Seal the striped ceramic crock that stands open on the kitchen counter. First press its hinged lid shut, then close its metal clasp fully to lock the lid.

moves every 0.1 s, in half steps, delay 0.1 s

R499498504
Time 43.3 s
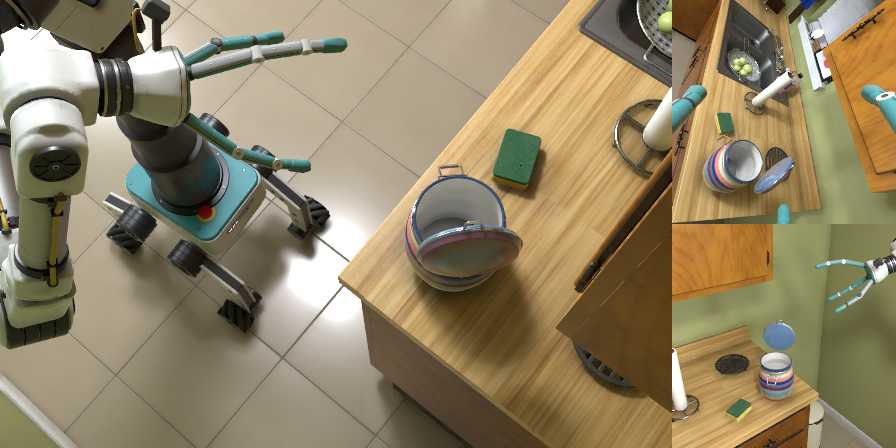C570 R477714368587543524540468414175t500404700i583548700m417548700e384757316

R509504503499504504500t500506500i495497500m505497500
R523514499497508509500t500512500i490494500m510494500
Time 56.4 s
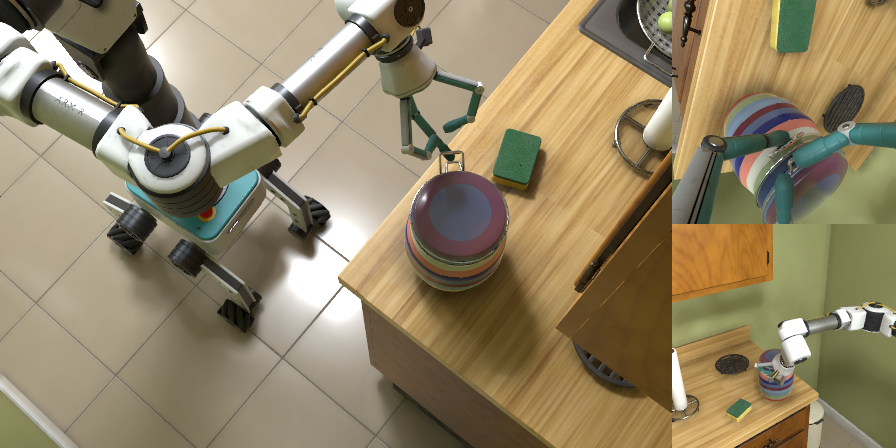C570 R525803385541579454553439441008t500500700i513508646m487508646e434739354

R499474492
R499476492
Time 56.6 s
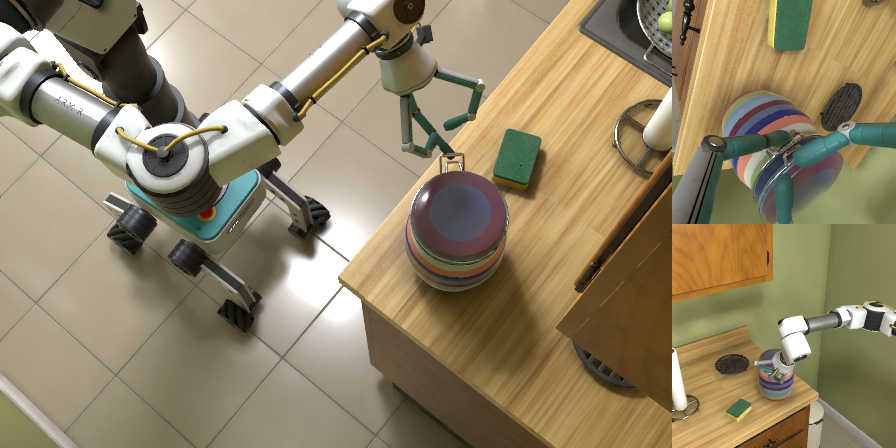C570 R525801385541579454553439441008t500500700i513508646m487508646e434739353

R499480490
R499486492
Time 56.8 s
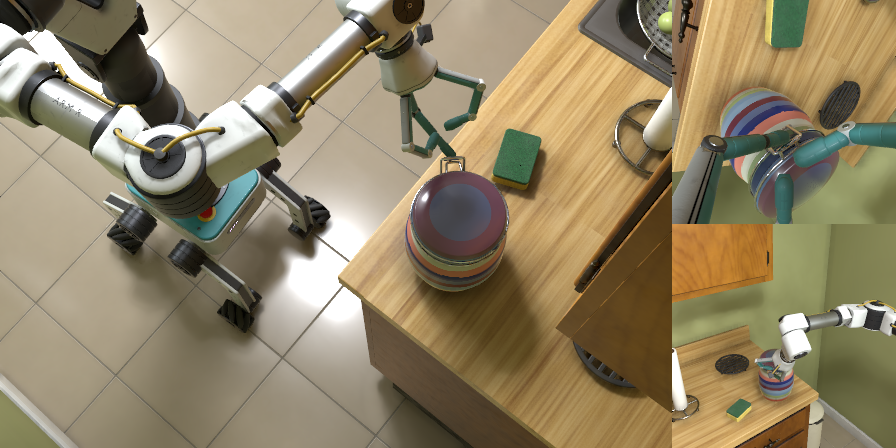C570 R525799384541579454553439441008t500500699i513508646m487508646e434738353

Rt500499500
hold
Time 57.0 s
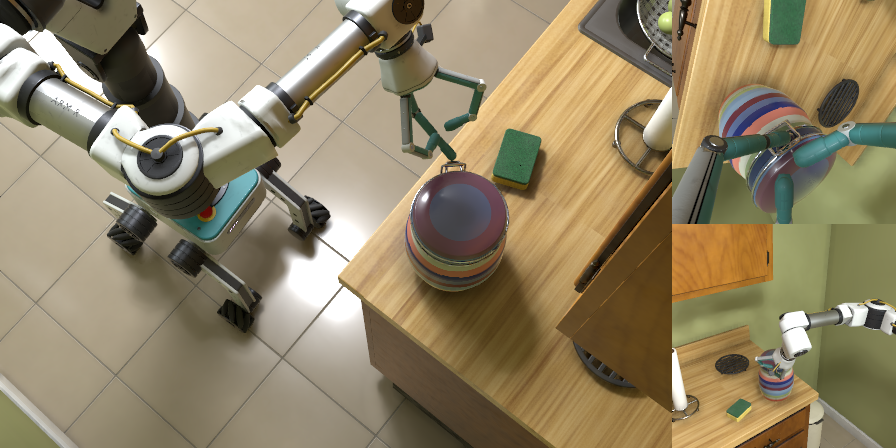C570 R525798383541579454553439441008t500501699i513508646m487508646e433737352

hold
hold
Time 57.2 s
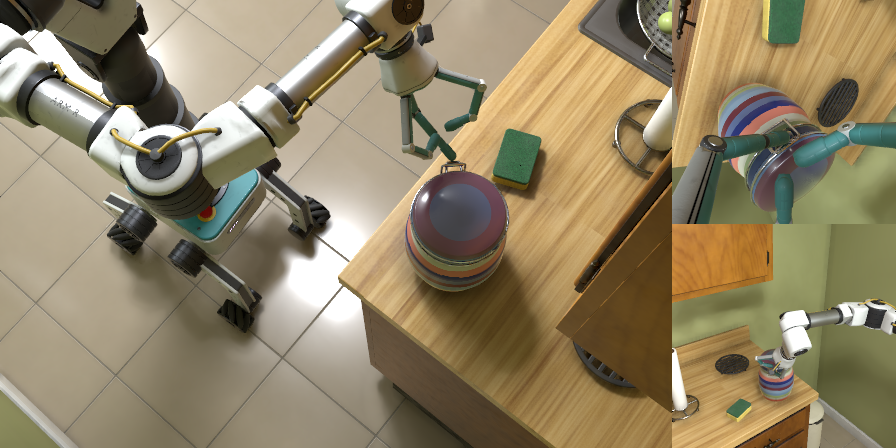C570 R525798382541579454553439441008t500500699i513508646m487508646e433737352

hold
R489486518
R477474533501500502500t500499501
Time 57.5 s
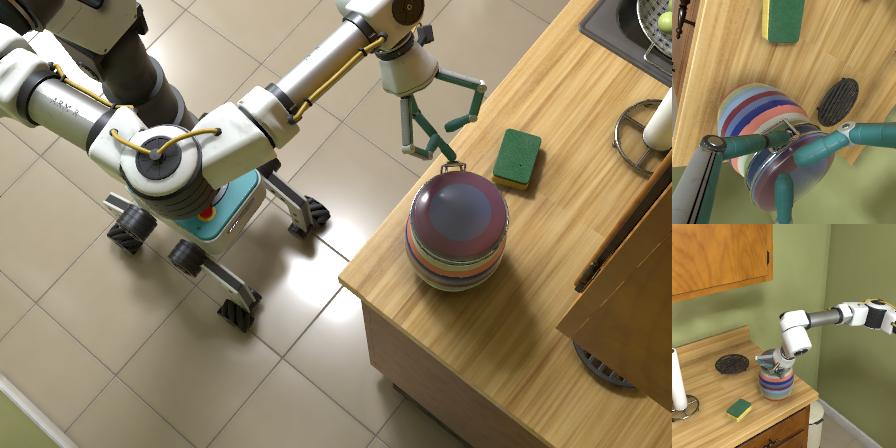C570 R525798382541579454553439441008t500500699i513508646m487508646e433737352

R468452544503500503500t500500501
R466434544506500505500
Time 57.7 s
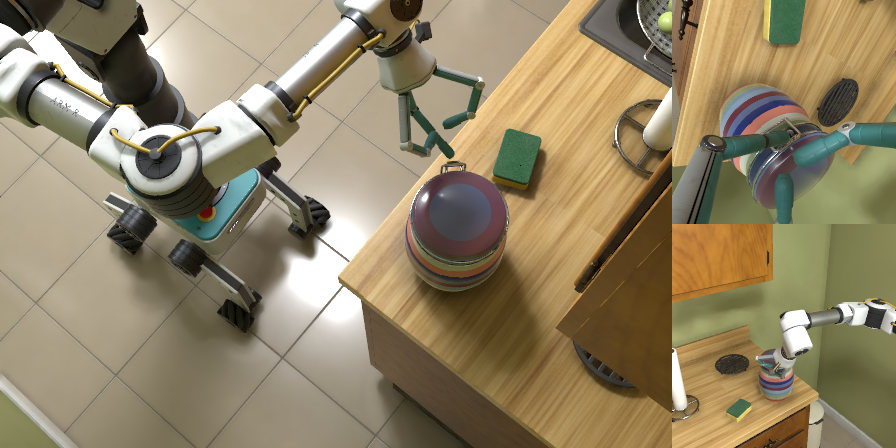C570 R524796384541579454553439441008t500500700i513508646m487508646e433736352

R469414541508500506500
R474400536509500508500
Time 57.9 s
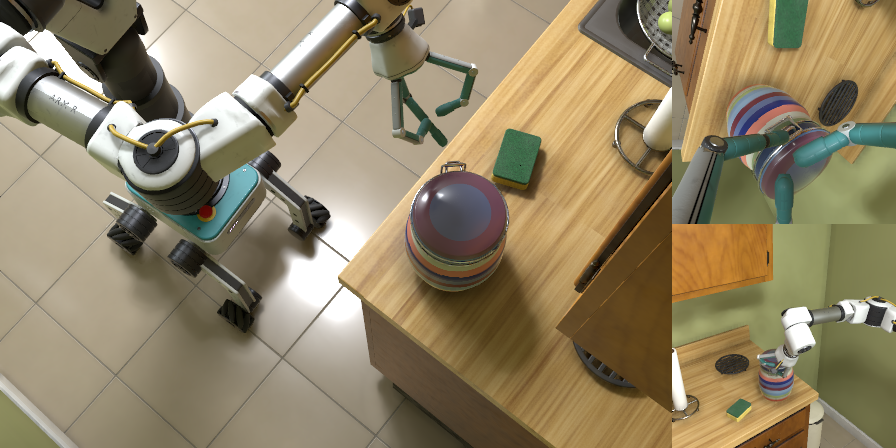C570 R521792388540580455553440440008t500500700i513508646m487508646e433733353

R476392531509500510500e496428514
R477396528507500510500e490414516
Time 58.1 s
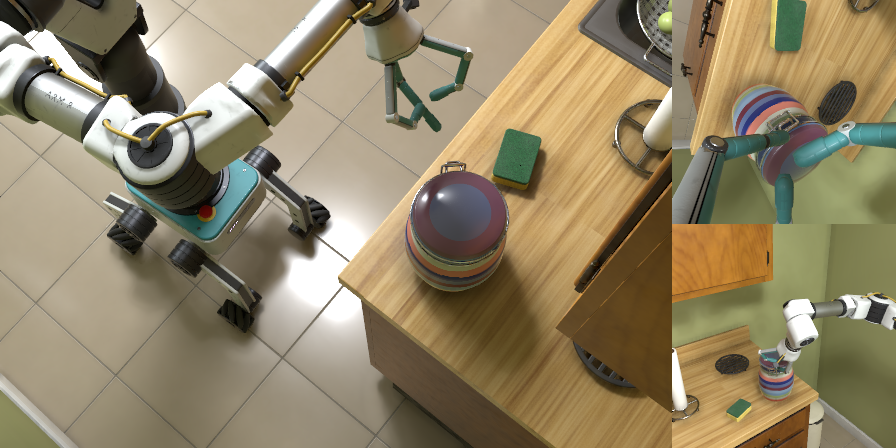C570 R519784390539582458554443439008t500500700i513508646m487508646e433729354

R481412525507500508500e488416516
R485434519e490438514
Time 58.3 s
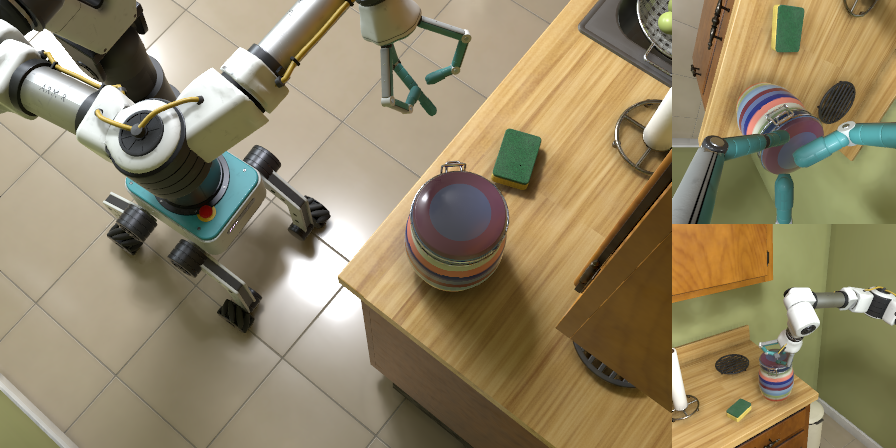C570 R517775393536584460556446438008t500500700i513508646m487508646e432723355

R492458513503502503500
hold
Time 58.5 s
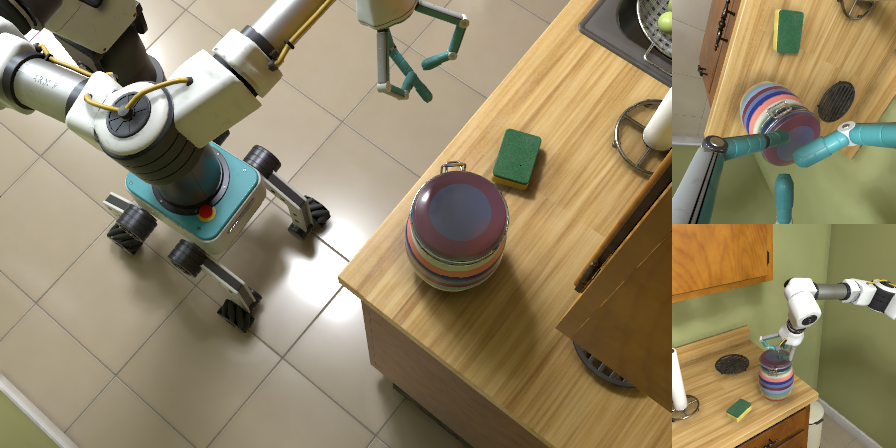C570 R515769394535585461557448437008t500500700i513508646m487508646e432716356

hold
hold
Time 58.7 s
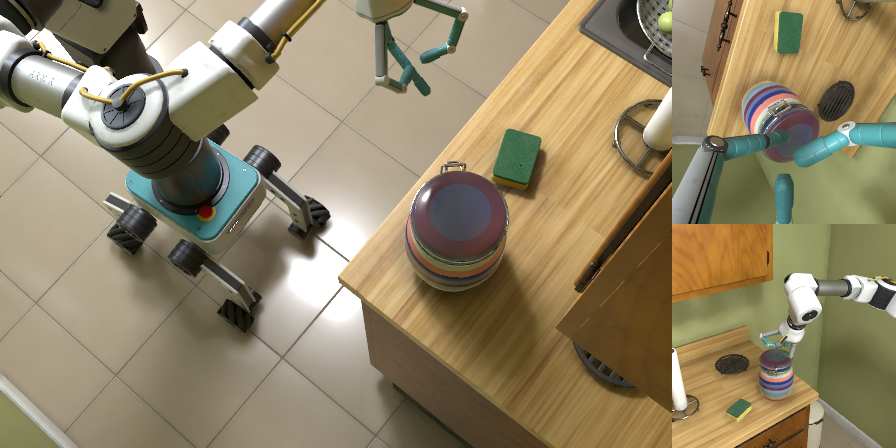C570 R515767395534586461557448436008t500500700i513508646m487508646e431714357

hold
Rt500495501i502501505m498501505
Rt500472507i513507528m487507528
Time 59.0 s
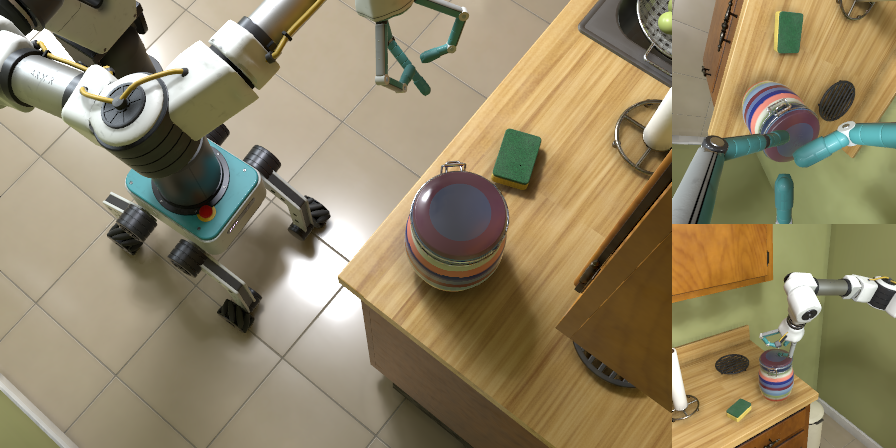C570 R515767395534586461557449436008t500500700i513508646m487508646e431714357

Rt500451507i539522548m461522548
Rt500427500i555531543m445532542
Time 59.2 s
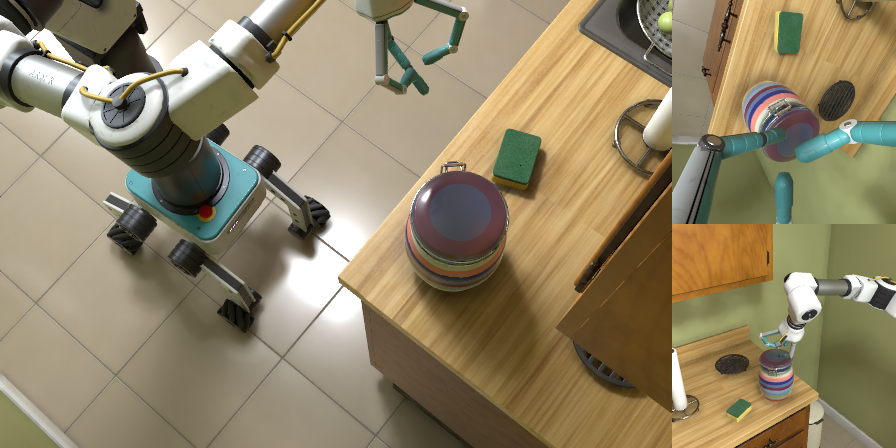C570 R515767395534586461557449436022t500489703i518511658m482510658e431714357

Rt500446496i545526521m455526521
Rt500460492
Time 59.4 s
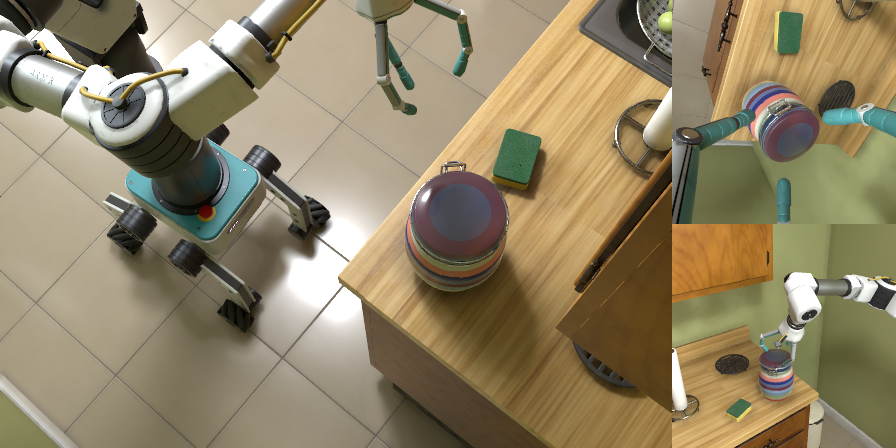C570 R515767395534586461557449436110t500443708i555532696m445532696e431714357

Ri512507500m488507500
Ri507504499m493504499
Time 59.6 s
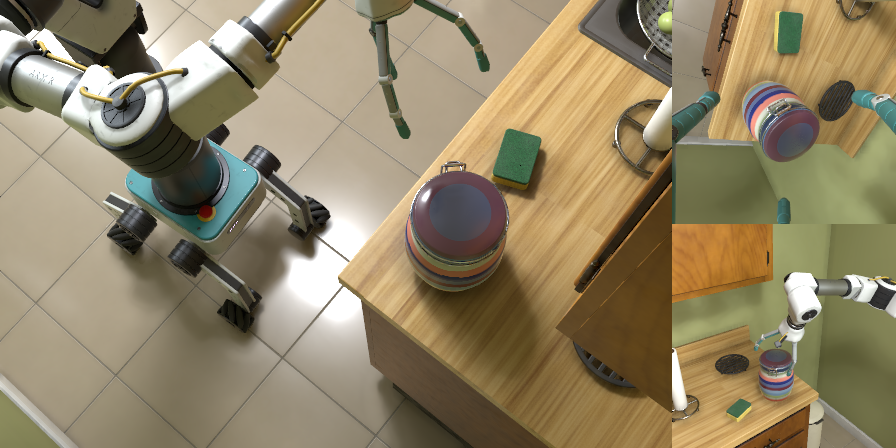C570 R515767395534586461557449436163t500413703i576544700m424544701e431714357

hold
hold
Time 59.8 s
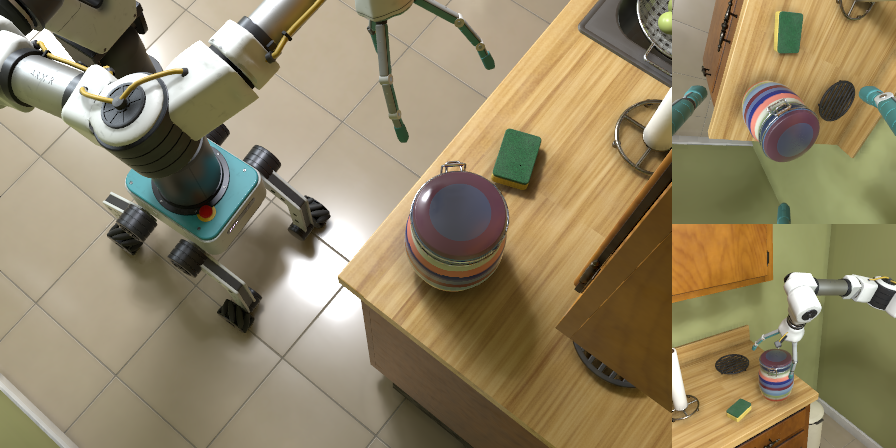C570 R515767395534586461557449436175t500404700i583548700m417548700e431714357

hold
hold
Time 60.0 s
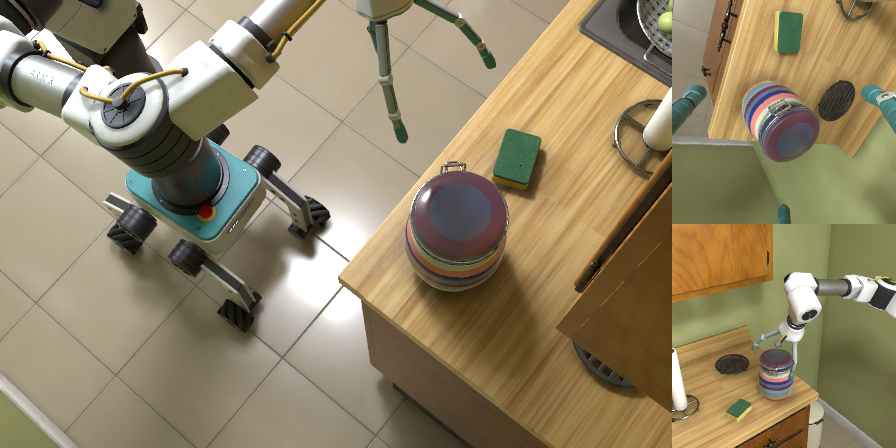C570 R515767395534586461557449436175t500404700i583548699m417548700e431714357

hold
hold
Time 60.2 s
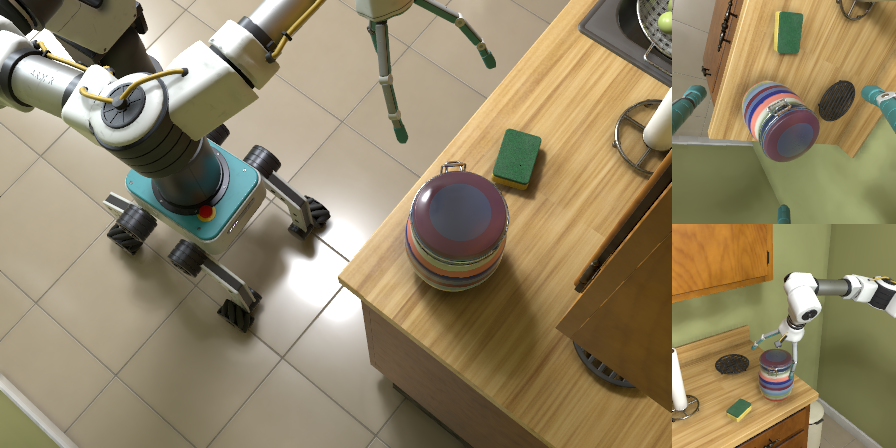C570 R515767395534586461557449436175t500404700i583548699m417548700e431714357

hold
hold
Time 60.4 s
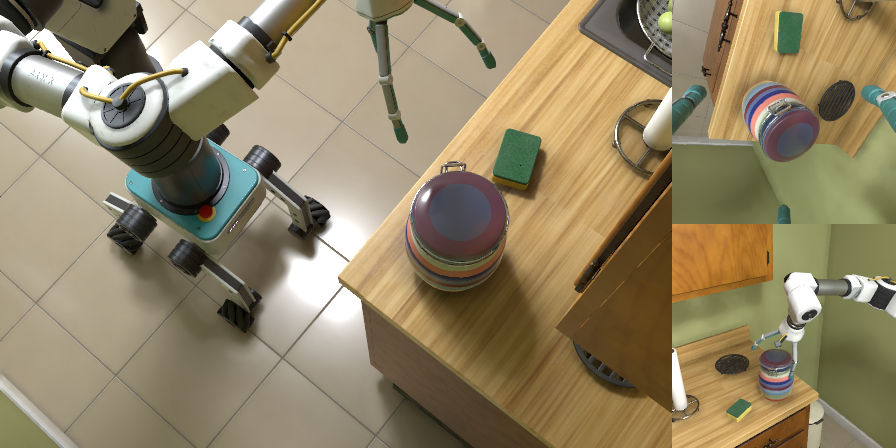C570 R515767395534586461557449436175t500404700i583548699m417548700e431714357

hold
hold
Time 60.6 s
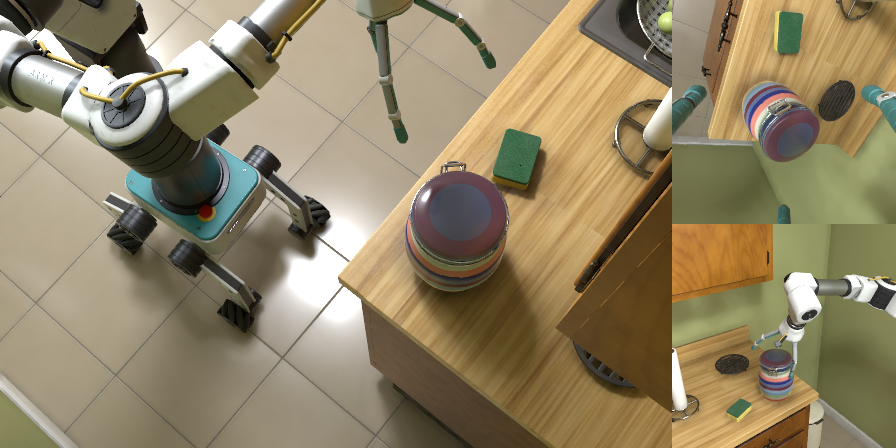C570 R515767395534586461557449436175t500404700i583548699m417548700e431714357

done
